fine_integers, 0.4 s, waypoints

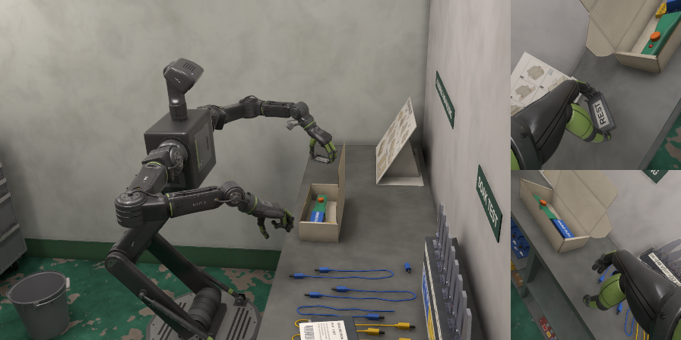R 431 -309 130, 14 11 -98, 86 48 18, 56, tips 15 11 125, 24 82 126, 6 82 126, -10 40 66, -22 39 60. L 506 333 121, 4 9 -100, -90 43 0, 79, tips 15 0 124, 23 -93 126, 6 -94 125, -10 -43 56, -22 -42 51. Base. Camera 752 -1745 992, -23 89 -40, 97 22 -7
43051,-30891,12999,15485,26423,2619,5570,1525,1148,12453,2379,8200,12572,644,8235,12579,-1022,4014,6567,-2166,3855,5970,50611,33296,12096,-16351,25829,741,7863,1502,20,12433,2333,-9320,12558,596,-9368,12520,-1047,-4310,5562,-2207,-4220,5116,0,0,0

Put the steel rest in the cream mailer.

43049,-30892,12998,15482,26423,2616,5568,1537,1156,12455,2376,8197,12574,642,8228,12581,-1027,4004,6567,-2120,3872,5897,53052,23823,12044,-10381,27992,753,6368,1579,-1628,12499,2288,-8453,12635,575,-8586,12507,-1023,-4260,5578,-2151,-4178,5150,-2,-2,1
